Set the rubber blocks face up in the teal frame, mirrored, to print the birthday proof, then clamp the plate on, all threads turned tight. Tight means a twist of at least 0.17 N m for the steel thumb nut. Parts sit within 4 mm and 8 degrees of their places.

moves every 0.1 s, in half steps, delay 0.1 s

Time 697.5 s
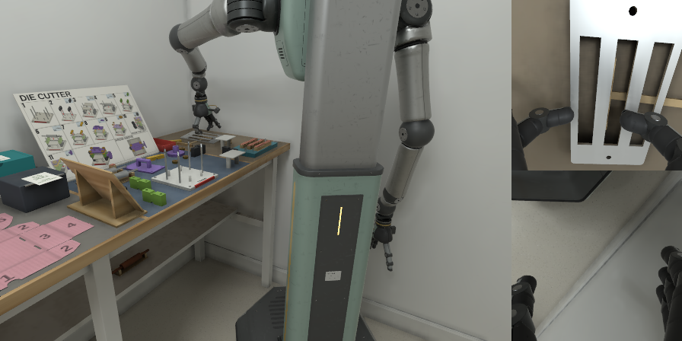C520 R634693532506600502479499598126t500425645i523574647m500574647r477574647e627553492 L440588633506599511450513414045t500533630i523405635m500469632r477407636e436486557

L494494474i500493494
L497496483i500496497r500495496
L498496489i500496496
hold
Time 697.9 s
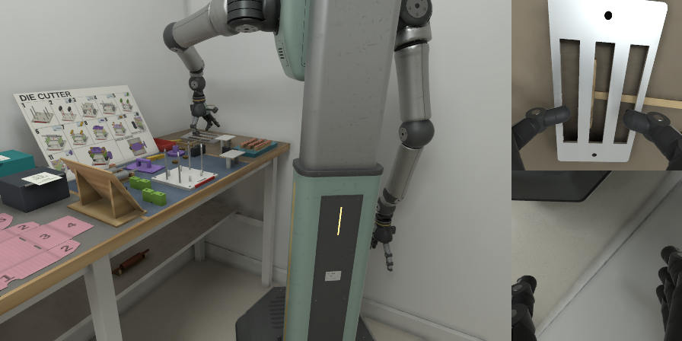C520 R634693532506600502479499598126t500425645i523574647m500574647r477574647e627553492 L438587628506599510450512414050t500535631i523399631m500467633r477398630e432485553

Li500498498
hold
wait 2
L503504500503500500500
L504512501
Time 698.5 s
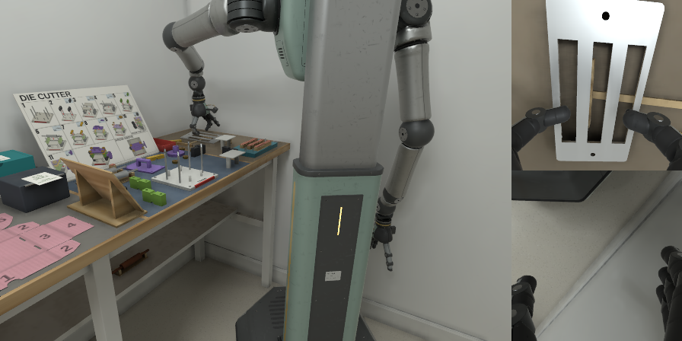C520 R634693532506600502479499598126t500425645i523574647m500574647r477574647e627553492 L438587628506599510450512414050t500535631i523397629m500467633r477397629e431485553

L503518500503498500500
L503518500504498498500
L501514498
L501510498
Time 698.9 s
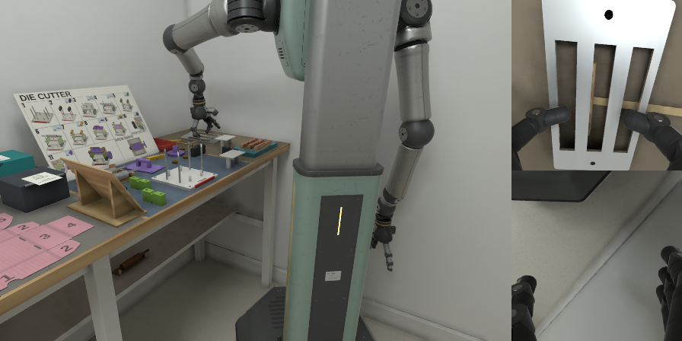C520 R634693532506600502479499598126t500425645i523574647m500574647r477574647e627553492 L439591628507599512451514414050t500535631i523397629m500467633r477397629e431487552

L504506498
L502502497
hold
L501498498
